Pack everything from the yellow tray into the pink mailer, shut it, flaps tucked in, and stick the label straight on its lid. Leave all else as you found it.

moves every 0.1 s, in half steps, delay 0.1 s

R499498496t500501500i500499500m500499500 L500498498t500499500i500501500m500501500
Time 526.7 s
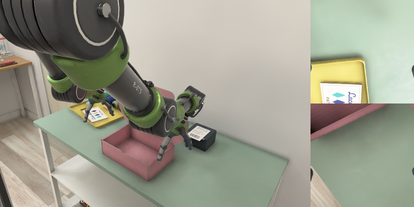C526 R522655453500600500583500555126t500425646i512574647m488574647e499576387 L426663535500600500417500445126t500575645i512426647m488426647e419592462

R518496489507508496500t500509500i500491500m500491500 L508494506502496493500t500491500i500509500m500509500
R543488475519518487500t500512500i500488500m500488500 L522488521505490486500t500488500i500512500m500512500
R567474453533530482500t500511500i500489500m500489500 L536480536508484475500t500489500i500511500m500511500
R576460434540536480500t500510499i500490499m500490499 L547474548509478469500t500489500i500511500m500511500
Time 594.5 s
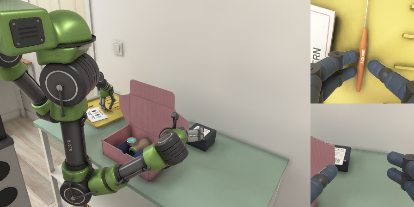C526 R534625445563524574578476442064t500459645i512540647m488540647e440651401 L426683596500600500569500572010t500514645i512488646m488488646e377641507

Lt500496500i500505500m500505500
Lt500496500i500505500m500505500
L498502499t500499500i500501500m500501500
Lt500496498i500503498m500503498
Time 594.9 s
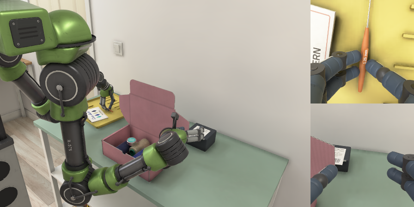C526 R534625445563524574578476442064t500459645i512540647m488540647e440651401 L426683596500600500569500572005t500513646i512490647m488490647e377641507

Lt500493496i500505497m500505497
hold
Lt500493497
hold
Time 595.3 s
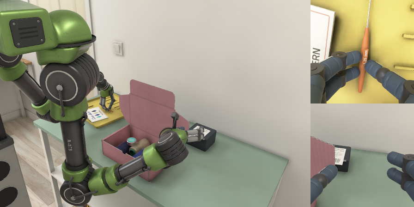C526 R534625445563524574578476442064t500459645i512540647m488540647e440651401 L426683596500600500569500572004t500512644i512491646m488491646e377641507

hold
L499476492
L501452480500504500500
L505434444502512501500
L508436404502520501500
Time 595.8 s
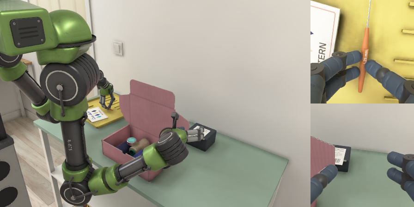C526 R534625445563524574578476442064t500459645i512540647m488540647e440651401 L426677593500600500571500570004t500512644i512491646m488491646e376642505

L510444370503526503500
L513452354503530503500
L513456348503532503500
L514458347503532503500
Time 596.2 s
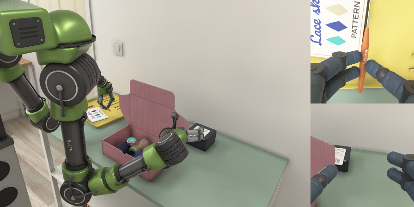C526 R534625445563524574578476442064t500459645i512540647m488540647e440651401 L428668569499600503582499557004t500512644i512491646m488491646e373648491

L513458346503532503500
L514458347502532501500
L523462349500534503500
L537468351499536502500
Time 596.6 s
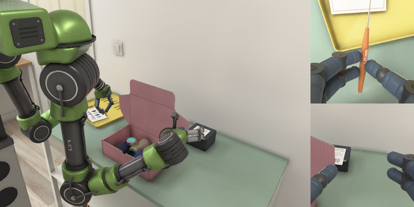C526 R534625445563524574578476442064t500459645i512540647m488540647e440651401 L431660543498600506591499541004t500512644i512491646m488491646e367651478

L559480359497538503500
L578492367496538502500
L592498373493540502500
L597500375493540502500
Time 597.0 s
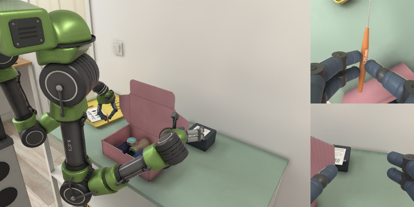C526 R534625445563524574578476442064t500459645i512540647m488540647e440651401 L443658519498600505598501519004t500512644i512491646m488491646e368651474

L600500375493540502500
L600502375493540502500
L600502375493540499500
L603502378493538499500
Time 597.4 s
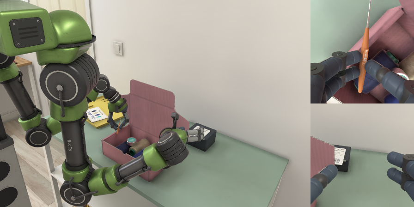C526 R534625445563524574578476442064t500459645i512540647m488540647e440651401 L461658498497600503600503494004t500512644i512491646m488491646e377649474

L610502389494534498500
L617506402495530496500
L602522426497522495500
L577540450497514495500
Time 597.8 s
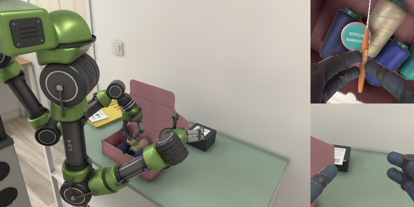C526 R535625445563524574578476442064t500459645i512540647m488540647e440651401 L480660480498600501597502476004t500512644i512491646m488491646e390646473

L543550474
L517548489
L503534497
hold
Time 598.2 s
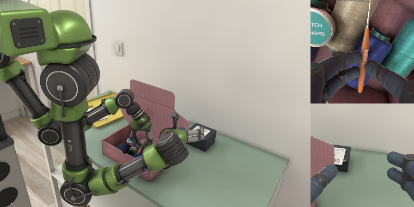C526 R534625445563524574578476442064t500459645i512540647m488540647e440651401 L486668477499600500596501473004t500512644i512491646m488491646e390646472

hold
hold
hold
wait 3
L497496500
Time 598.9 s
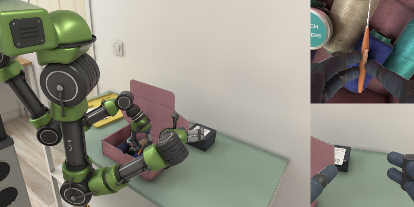C526 R535625445563524574578476442064t500459645i512540647m488540647e440651401 L486669477500600500596500473004t500512644i512491646m488491646e390646472

hold
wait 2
Lt500495499i500504499m500504499
Lt500498500i500501500m500501500
Lt500501500i500499500m500499500
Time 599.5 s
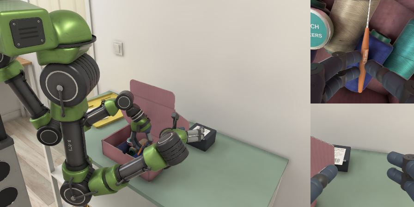C526 R535625445563524574578476442064t500459645i512540647m488540647e440651401 L486669477500600500596500473004t500512645i512491646m488490646e390646472

Lt500502500i500498500m500498500
Lt500503499i500497499m500497499
Lt500504500i500496500m500496500
Li500495500m500495500
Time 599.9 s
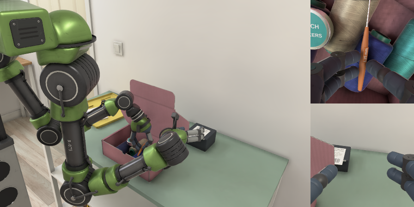C526 R535625445563524574578476442064t500459645i512540647m488540647e440651401 L486669477500600500596500473009t500514645i512488646m488488646e390646472

Li500495501m500495501
Lt500502500
L497498500
L496494502t500505500i500495500m500495500
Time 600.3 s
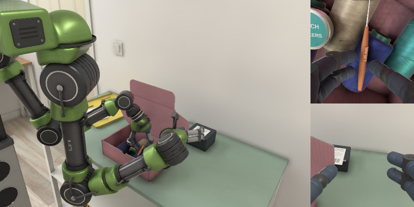C526 R535625445563524574578476442064t500459645i512540647m488540647e440651401 L486669477500600500596500473017t500518645i512483647m488483647e390646472

L490472505t500513501i500487500m500487500
L480448512500498500500t500520501i500480500m500480500
L449442536502492501500t500525500i500474500m500474500
L413454563500484503500t500528500i500472500m500472500
